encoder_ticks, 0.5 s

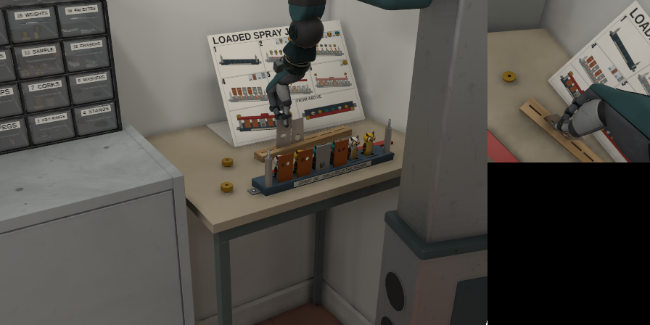R joints -17 76 104 -24 -4, 475 142 87, -20 -11 -97, 91 34 -22, 0, tips 23 34 126, 20 45 118, 5 35 72. Torso joints 942. Base. Camera -722 516 551, 89 -20 -42, -23 -97 -2
1852,2915,3230,1773,2002,0,23,34,126,20,45,118,5,35,72,942,0,0,2048

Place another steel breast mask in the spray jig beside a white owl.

1869,2864,3318,1738,1954,0,21,46,122,21,42,117,5,35,72,942,0,0,2048
